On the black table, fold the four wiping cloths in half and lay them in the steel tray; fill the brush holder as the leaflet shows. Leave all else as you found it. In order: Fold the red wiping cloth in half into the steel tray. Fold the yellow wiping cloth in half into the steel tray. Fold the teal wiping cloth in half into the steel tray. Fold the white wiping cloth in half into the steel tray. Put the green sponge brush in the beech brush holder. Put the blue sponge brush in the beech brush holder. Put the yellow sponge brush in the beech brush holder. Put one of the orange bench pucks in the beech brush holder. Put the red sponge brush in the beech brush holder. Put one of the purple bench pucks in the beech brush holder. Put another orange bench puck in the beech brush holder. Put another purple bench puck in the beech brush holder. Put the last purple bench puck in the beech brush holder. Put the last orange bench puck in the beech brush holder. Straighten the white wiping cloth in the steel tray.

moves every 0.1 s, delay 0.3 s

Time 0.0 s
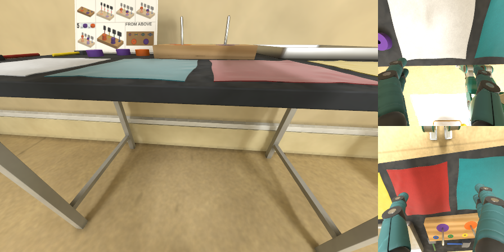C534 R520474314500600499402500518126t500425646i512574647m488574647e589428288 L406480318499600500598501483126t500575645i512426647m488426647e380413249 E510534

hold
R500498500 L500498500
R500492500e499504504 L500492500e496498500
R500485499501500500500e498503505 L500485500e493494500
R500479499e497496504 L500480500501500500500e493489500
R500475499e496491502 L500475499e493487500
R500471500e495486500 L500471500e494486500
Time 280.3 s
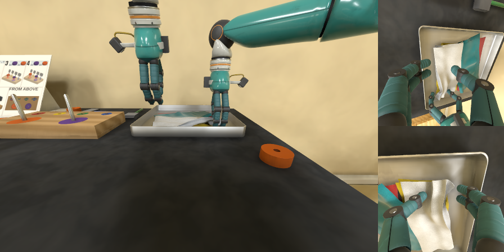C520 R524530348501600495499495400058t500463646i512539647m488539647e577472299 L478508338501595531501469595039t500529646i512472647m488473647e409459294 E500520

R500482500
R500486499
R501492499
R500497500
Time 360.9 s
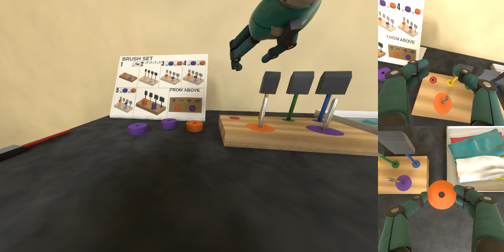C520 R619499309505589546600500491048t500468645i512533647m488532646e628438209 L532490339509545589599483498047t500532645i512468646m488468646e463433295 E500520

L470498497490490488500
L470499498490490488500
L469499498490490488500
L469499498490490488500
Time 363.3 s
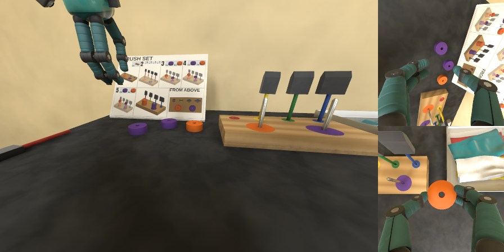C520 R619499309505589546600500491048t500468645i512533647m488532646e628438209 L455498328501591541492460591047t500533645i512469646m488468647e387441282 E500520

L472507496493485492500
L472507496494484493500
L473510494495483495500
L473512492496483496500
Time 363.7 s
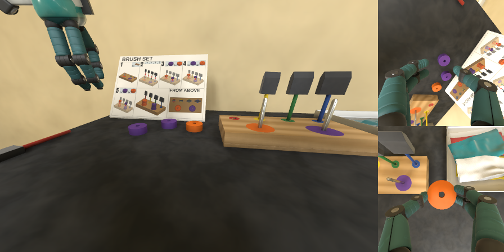C520 R619499309505589546600500491048t500468645i512533647m488532646e628438209 L443501326503595531467471590047t500533645i512469646m488468647e378443274 E500520

L473513492497483496500
L473514492497482496500
L473514492497482497500
L473514492497482497500
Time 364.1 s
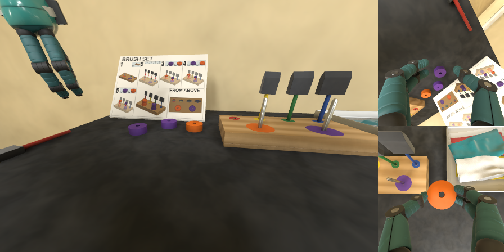C520 R619499309505589546600500491048t500468645i512533647m488532646e628438209 L431505323503597525443481580047t500533645i512469646m488468647e371445265 E500520

L473513492497482496500
L473514491497482496500
L473514491497482497500
L473514492497483497500
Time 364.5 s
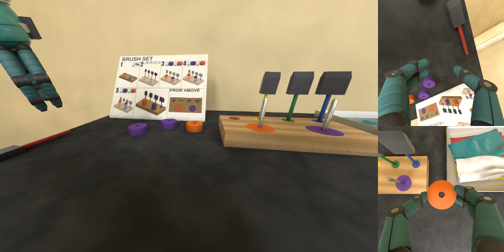C520 R619499309505589546600500491048t500468645i512533647m488532646e628438209 L418512319502598521420489559047t500533645i512469646m488468647e365447255 E500520

L473514492497483497500
L474513492497483497500
L479511493498486497500
L485508495498490498500
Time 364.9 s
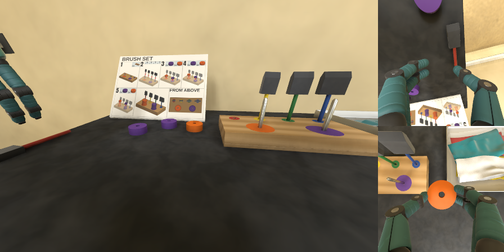C520 R619499309505589546600500491048t500468645i512533647m488532646e628438209 L406518316502598517407496536047t500533645i512469646m488468647e362448247 E500520

L492504498499494499500
hold
hold
hold
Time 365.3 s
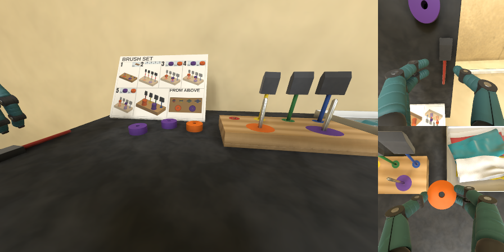C520 R619499309505589546600500491048t500468645i512533647m488532646e628438209 L399522313503599515402500521047t500533645i512469646m488468647e361448243 E500520

L499502499
L498506498
L496510497
L495513497500499500500
L495514498
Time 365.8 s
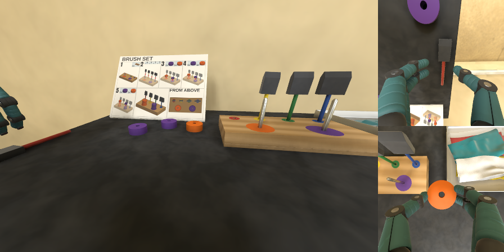C520 R619499309505589546600499491048t500468645i512533647m488532646e628438209 L399522313503599515402500520047t500533645i512469646m488468647e361448242 E500520

L496515498500499500500
L498515498
L499515499
L499512500
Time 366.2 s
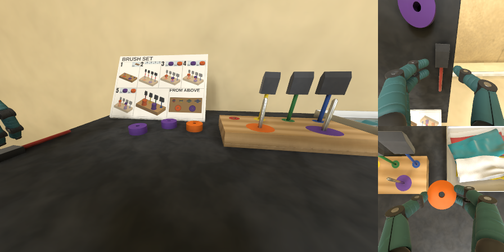C520 R619499309505589546600500491048t500468645i512533647m488532646e628438209 L397528312503599515402500519047t500533645i512469646m488468647e361449242 E500520

L499509500
hold
hold
hold
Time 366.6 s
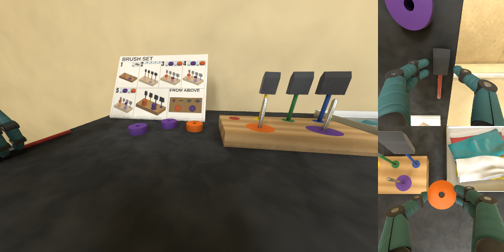C520 R619499309505589546600499491048t500468645i512533647m488532646e628438209 L396534312503599515402500518047t500533645i512469646m488468647e361450243 E500520

L501501500
hold
L500502499
L500502500
L500503500
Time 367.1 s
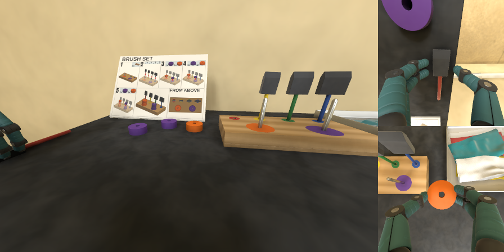C520 R619499309505589546600499491048t500468645i512533647m488532646e628438209 L396535312502599515402500518047t500533645i512469646m488468647e361450243 E500520

L500503500
hold
L500502500
L500503500
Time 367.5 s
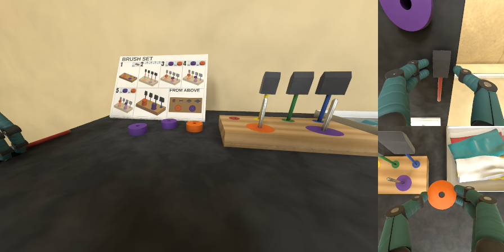C520 R619499309505589546600499491048t500468645i512533647m488532646e628438209 L396536312503599515402500518047t500533645i512469646m488468647e361450244 E500520

hold
L500500500
hold
hold
